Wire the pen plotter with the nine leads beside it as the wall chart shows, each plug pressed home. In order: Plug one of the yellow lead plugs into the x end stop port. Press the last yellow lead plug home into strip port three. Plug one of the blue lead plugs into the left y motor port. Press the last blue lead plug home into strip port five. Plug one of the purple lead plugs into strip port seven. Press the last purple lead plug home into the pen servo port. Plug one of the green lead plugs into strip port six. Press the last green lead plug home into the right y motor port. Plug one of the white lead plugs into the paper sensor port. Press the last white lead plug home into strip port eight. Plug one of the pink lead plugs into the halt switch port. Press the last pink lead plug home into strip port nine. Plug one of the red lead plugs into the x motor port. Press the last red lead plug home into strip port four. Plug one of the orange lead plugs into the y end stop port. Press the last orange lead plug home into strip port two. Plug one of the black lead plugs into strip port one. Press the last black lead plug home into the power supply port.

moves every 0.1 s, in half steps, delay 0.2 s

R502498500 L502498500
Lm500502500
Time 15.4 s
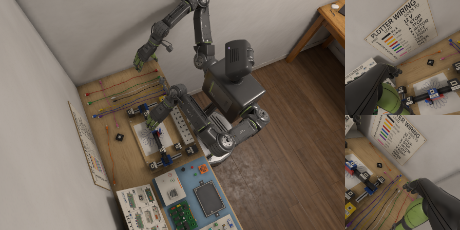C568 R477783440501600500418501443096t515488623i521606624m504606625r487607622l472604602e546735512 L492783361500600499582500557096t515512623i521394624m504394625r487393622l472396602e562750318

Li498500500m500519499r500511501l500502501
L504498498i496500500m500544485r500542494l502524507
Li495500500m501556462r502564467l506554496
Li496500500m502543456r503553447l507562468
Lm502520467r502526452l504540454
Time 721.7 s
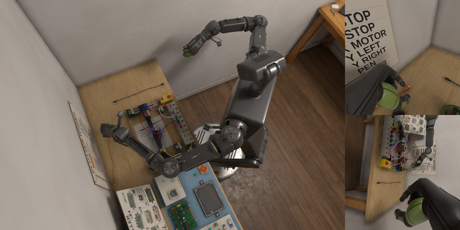C568 R532804477438574525462500407010t515529624i515564625m506544574r490541566l479539559e640777509 L423830368500586551600500500010t515471624i515435626m507456575r490460566l479461560e510784299

L486558493516474504500
L491556495512482502500
L496550495506490501500
L499540497502494501500
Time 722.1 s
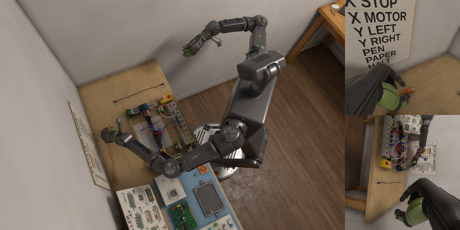C568 R532803477438574525462500407010t515529624i515564625m506544574r490541566l479539559e640777509 L418842366486578561598500522010t515471624i515435626m507456575r490460566l479461560e512792299

L501522498
hold
hold
hold
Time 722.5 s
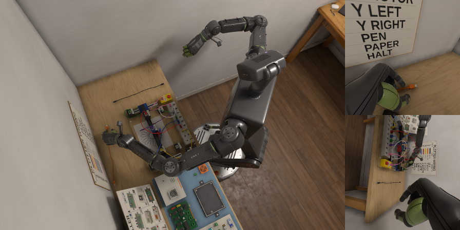C568 R532803477438574525462500407010t515529624i515564625m506544574r490541566l479539559e640777509 L417849366483577562597500526010t515471624i515435626m507456575r490460566l479461560e512797302

hold
L501496498
L499496497
hold
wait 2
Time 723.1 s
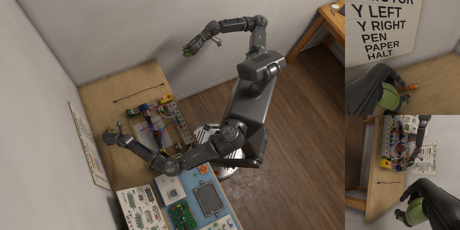C568 R532803477438574525462500407010t515529624i515564625m506544574r490541566l479539559e640777509 L417849366483577562597500526010t515471624i515435626m507456575r490460566l479461560e512797302

L498500504500502500500
L491504509500504500500
L485508515500504500500
L483510518502504501500
L483514518500504500500
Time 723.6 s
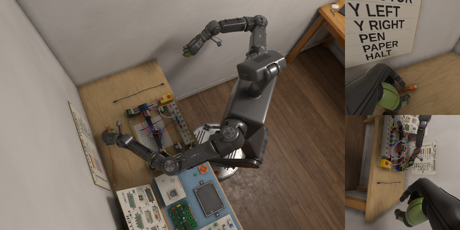C568 R532803477438574525462500407010t515529624i515564625m506544574r490541566l479539559e640777509 L416850367484577562597500525010t515471624i515435626m507456575r490460566l479461560e511797304

L487516516500504500500
L493516512
L497514505
hold
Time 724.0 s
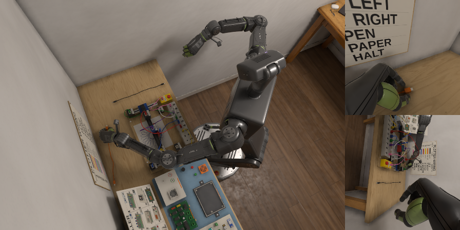C568 R532804477438574525462500407010t515529624i515564625m506544574r490541566l479539559e640777509 L412853371487577563598500521010t515471624i515435626m507456575r490460566l479461560e509798312

L503500499
hold
R501498498
hold
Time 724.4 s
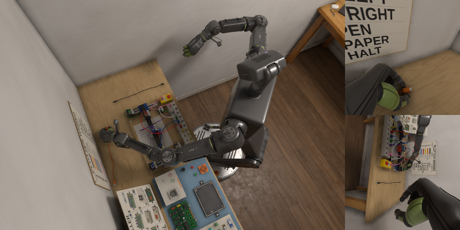C568 R532803477438574525462500407010t515529624i515564625m506544574r490541566l479539559e640777509 L411855372487576563598500521010t516471624i515435626m507456575r490460566l479461560e509799315

L501502498
L501506498t499500500
Li499500500
L503508499t498500500
hold
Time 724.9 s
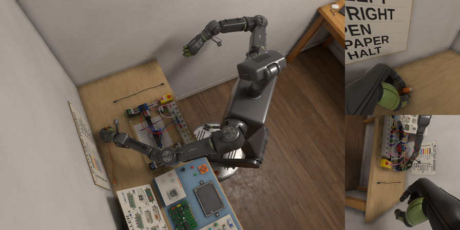C568 R532803477438574525462500407010t515529624i515564625m506544574r490541566l479539559e640777509 L411855372486576563598500521010t516471625i516436626m507456575r490460566l479461560e509799315

L503510499498502499500
Lt498495500i500505500
L503510499498500499500t499495500
Lt499494500i501505500
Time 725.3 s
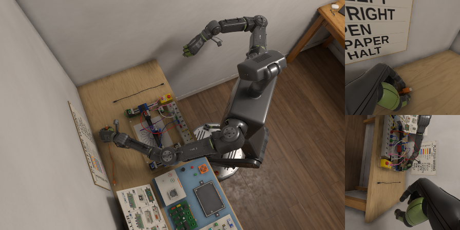C568 R532803477438574525462500407010t515529624i515564625m506544574r490541566l479539559e640777509 L411855372486576563598500521010t516471625i515437625m507456575r490460566l479461560e509799316

Lt499494500i501507500
Lt499494500i501507500
Lt498494499i500507499
hold
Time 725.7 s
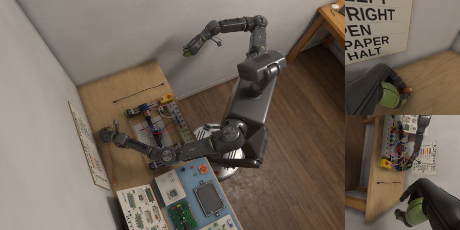C568 R532803477438574525462500407010t515529624i515564625m506544574r490541566l479539559e639777509 L411855372486576563598501521004t517467625i516440626m507456575r490460566l479461560e509799316

Lt499490496i502511496m500500498r500500498l500499498
Lt500485494i503516493m500500497r500500497l500500497
Lt500484494i503517493l501500497
Lm500500497r500500497l501500497
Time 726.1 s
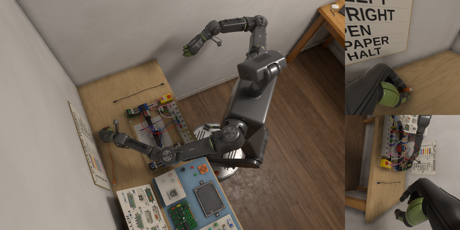C568 R532803477438574525462500407010t515529624i515564625m506544574r490541566l479539559e640777509 L411855372486576563598501521001t517465625i516442627m507456574r490460566l479461559e509799316

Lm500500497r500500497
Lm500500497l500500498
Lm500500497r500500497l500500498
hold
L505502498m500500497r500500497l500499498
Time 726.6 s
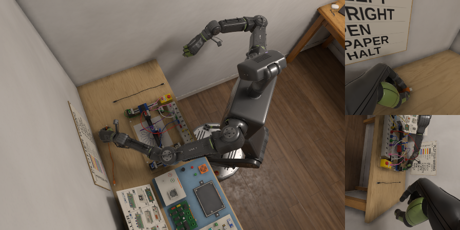C568 R532803477438574525462500407010t515529624i515564625m506544574r490541566l479539559e640777509 L411855372486576563598501521000t517465624i516443626m507456569r491460561l479461555e509799316

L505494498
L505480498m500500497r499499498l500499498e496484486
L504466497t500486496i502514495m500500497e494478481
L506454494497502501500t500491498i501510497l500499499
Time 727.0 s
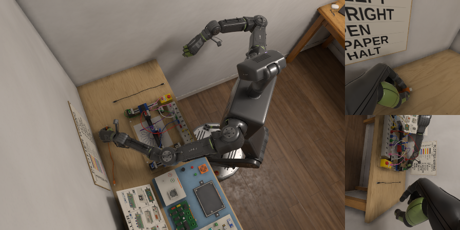C568 R532804477438574525462500407010t515529624i515564625m506544574r490541566l479539559e640777509 L411855372487577563598500521000t516465624i516443626m507456566r491460558l479460553e509799316

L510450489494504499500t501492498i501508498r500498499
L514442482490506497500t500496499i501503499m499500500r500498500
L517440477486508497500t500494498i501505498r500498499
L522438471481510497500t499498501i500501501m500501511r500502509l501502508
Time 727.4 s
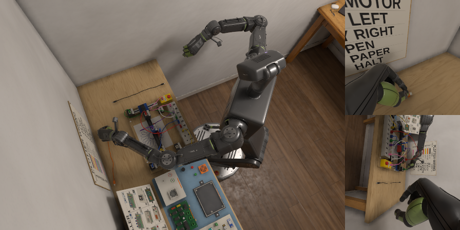C568 R532803477438574525462500407010t515529624i515564625m506544574r490541566l479539559e640777509 L412845370488579560598500519000t516460624i517448625m507456563r490459557l478459551e508794310

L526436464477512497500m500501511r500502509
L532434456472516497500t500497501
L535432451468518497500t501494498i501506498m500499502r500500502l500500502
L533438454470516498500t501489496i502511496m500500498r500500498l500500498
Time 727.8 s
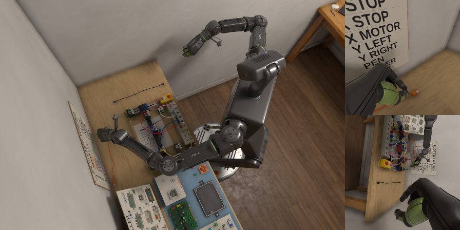C568 R532803477438574525462500407010t515529624i515564625m506544574r490541566l479539559e640777509 L417833363494587548599500511000t515460625i517447626m506457573r490460565l479461558e509786301

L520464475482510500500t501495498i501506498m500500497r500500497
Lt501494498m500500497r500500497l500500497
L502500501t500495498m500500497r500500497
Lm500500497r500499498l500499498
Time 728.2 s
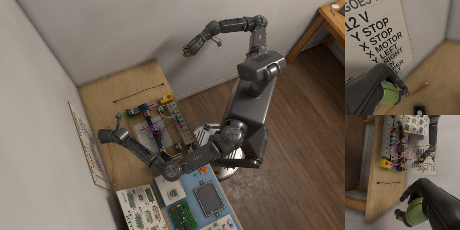C568 R532803477438574525462500407010t515529624i515564625m506544574r490541566l479539559e640777509 L423823355499594533600501502000t515459625i517449626m506457572r490460563l479461557e511779294

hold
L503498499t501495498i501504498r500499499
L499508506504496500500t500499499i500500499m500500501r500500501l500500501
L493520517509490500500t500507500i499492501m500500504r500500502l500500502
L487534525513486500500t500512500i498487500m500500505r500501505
